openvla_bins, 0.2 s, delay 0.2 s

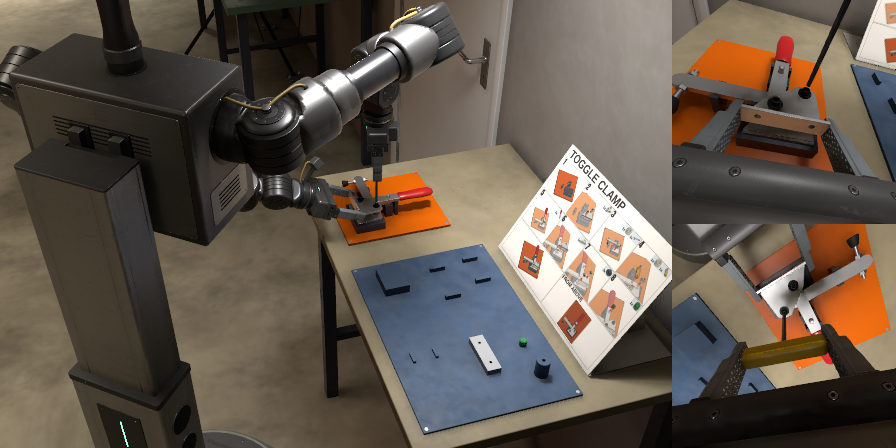R 96 -137 1858, 2 78 62, 2 -62 78, 79. L 45 -48 1940, 89 15 43, 27 59 -76, 85. Camera 2086, -2 -79 -62

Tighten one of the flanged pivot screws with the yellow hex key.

129 131 131 128 128 128 139 128 128 128 128 128 128 185
